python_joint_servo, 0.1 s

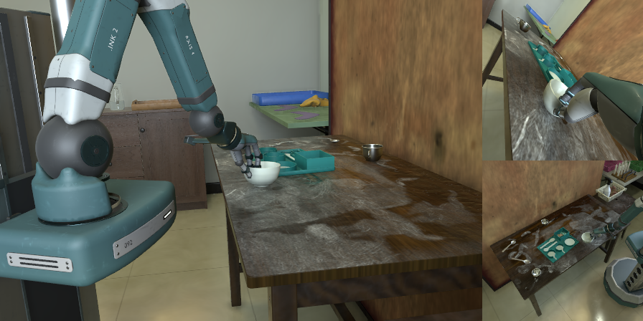R joints -69 17 139 -32 0, 219 462 49, 12 30 -95, 34 88 32, 0, tips 15 39 124, 20 51 125, 5 52 125. Torso joints 470. Base. Camera 499 -542 315, -28 93 -22, 96 28 -5
arm.servo_j([-1.207, 0.295, 2.424, -0.553, -0.001])
arm.gripper.move(0.000)
arm.move_thumb(0.015, 0.039, 0.124)
arm.move_index(0.020, 0.051, 0.125)
arm.move_middle(0.005, 0.052, 0.125)
torso.move(0.470)
base.move(0.000, 0.000, 0.000)

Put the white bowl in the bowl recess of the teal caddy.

arm.servo_j([-1.209, 0.260, 2.399, -0.498, 0.000])
arm.move_thumb(0.019, 0.068, 0.110)
arm.move_index(0.020, 0.031, 0.116)
arm.move_middle(0.005, 0.042, 0.120)
